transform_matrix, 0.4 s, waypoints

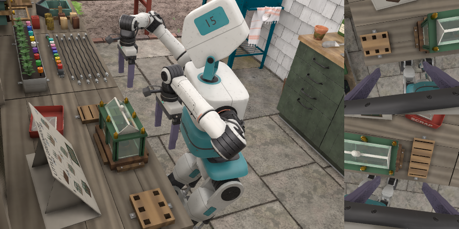R 395 -186 263, 0 1 -100, 16 -99 -1, 125. L 302 216 248, 0 0 -100, 17 -99 0, 128. Base. Camera 614 1207 1079, -26 -77 -58, -96 24 11
right matrix: 0.987 0.163 0.005 0.395 0.163 -0.987 0.007 -0.186 0.006 -0.006 -1.000 0.263; gripper: 0.125
left matrix: 0.986 0.167 0.000 0.302 0.167 -0.986 0.003 0.216 0.001 -0.003 -1.000 0.248; gripper: 0.128
base: 0.000 0.000 0.000

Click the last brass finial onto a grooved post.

right matrix: 0.987 0.161 0.002 0.380 0.161 -0.987 -0.001 -0.252 0.002 0.001 -1.000 0.267; gripper: 0.128
left matrix: 0.986 0.167 0.001 0.302 0.167 -0.986 0.005 0.216 0.002 -0.005 -1.000 0.248
